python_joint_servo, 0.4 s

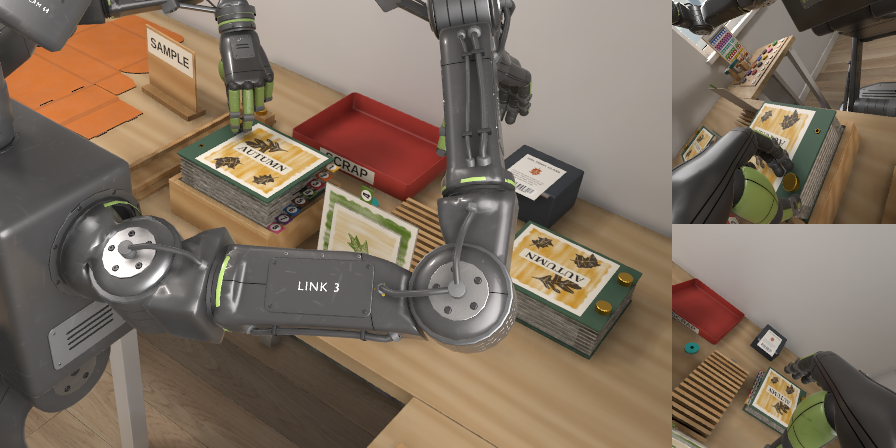R joints 117 69 -75 102 88 -96 33, 448 -355 1105, 0 1 -100, 100 -1 0, 96, tips 15 -12 123, 21 106 124, 4 106 125, -13 107 122, -28 104 102. L joints 93 23 -84 63 126 -93 -83, 506 75 914, 1 -1 -100, 58 81 -1, 27, tips 15 -25 125, 24 -68 125, 7 -68 125, -10 -40 66, -21 -39 59. Torso joints 300. Base. Camera -381 -715 1632, 66 43 -62, 59 -80 7
right.servo_j([2.041, 1.207, -1.307, 1.781, 1.531, -1.676, 0.579])
right.gripper.move(0.096)
right.move_thumb(0.015, -0.012, 0.123)
right.move_index(0.021, 0.106, 0.124)
right.move_middle(0.004, 0.106, 0.125)
right.move_ring(-0.013, 0.107, 0.122)
right.move_little(-0.028, 0.104, 0.102)
left.servo_j([1.618, 0.402, -1.472, 1.092, 2.205, -1.617, -1.446])
left.gripper.move(0.027)
left.move_thumb(0.015, -0.025, 0.125)
left.move_index(0.024, -0.068, 0.125)
left.move_middle(0.007, -0.068, 0.125)
left.move_ring(-0.010, -0.040, 0.066)
left.move_little(-0.021, -0.039, 0.059)
torso.move(0.300)
base.move(0.000, 0.000, 0.000)

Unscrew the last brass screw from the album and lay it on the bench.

right.servo_j([2.040, 1.207, -1.308, 1.781, 1.531, -1.676, 0.580])
left.servo_j([1.619, 0.405, -1.475, 1.093, 2.199, -1.616, -1.436])
left.gripper.move(0.009)
left.move_thumb(0.015, -0.034, 0.125)
left.move_index(0.024, -0.062, 0.125)
left.move_middle(0.007, -0.061, 0.125)
